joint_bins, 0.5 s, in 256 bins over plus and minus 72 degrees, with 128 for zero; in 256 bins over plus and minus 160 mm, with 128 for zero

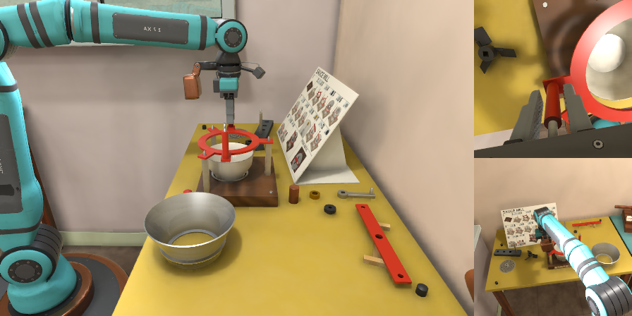R joints 39 1 96 0 83 -161, 535 -383 161, 0 0 -100, -85 -53 0, 27. Base. Camera -187 -900 455, 74 51 -43, 56 -83 -2

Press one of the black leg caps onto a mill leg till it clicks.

127 128 113 130 143 136 63 128 128 128
